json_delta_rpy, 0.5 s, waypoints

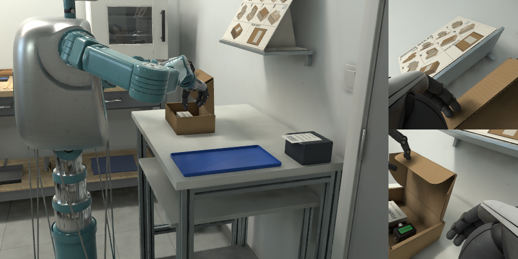R 436 -149 1068, 1 42 -91, 95 28 14, 38, tips 15 20 124, 21 73 126, 4 74 125. L 513 105 1118, 73 -25 -64, -63 12 -77, 33, tips 16 -22 124, 21 -70 125, 4 -71 125. Base. Camera -84 -1526 1442, 34 89 -30, 93 -35 1

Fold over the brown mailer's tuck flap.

{"right": {"position": {"x": 0.8, "y": 0.2, "z": -0.5}, "rotation": {"roll": -0.1, "pitch": 0.1, "yaw": -0.1}, "grip": 0.39, "thumb": {"thumb_x": -0.4, "thumb_y": 0.6, "thumb_z": 0.5}, "index": {"index_x": -0.1, "index_y": -0.4, "index_z": 0.1}, "middle": {"middle_x": 0.0, "middle_y": -0.2, "middle_z": 0.6}}, "left": {"position": {"x": 5.5, "y": -1.6, "z": -24.0}, "rotation": {"roll": 0.5, "pitch": 4.0, "yaw": 0.1}, "grip": 0.42, "thumb": {"thumb_x": -0.1, "thumb_y": 1.5, "thumb_z": 0.8}, "index": {"index_x": -0.1, "index_y": -3.6, "index_z": 0.8}, "middle": {"middle_x": 0.5, "middle_y": -6.7, "middle_z": -0.5}}, "base": {"forward": -0.2, "left": 0.6, "turn_left": 0.0}}
